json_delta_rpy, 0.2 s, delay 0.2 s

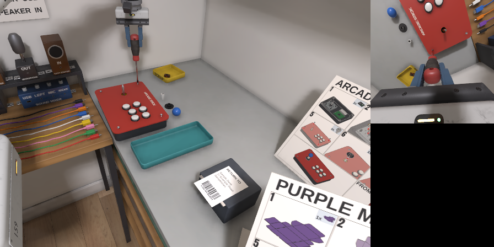R 583 493 225, 0 1 -100, -93 37 0, 31. Base. Camera 319 -346 554, 40 66 -63, 88 -48 6

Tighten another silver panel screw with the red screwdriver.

{"arm": {"position": {"x": -1.5, "y": 0.3, "z": -0.1}, "rotation": {"roll": 0.0, "pitch": 0.3, "yaw": -25.2}, "grip": 0.20}}
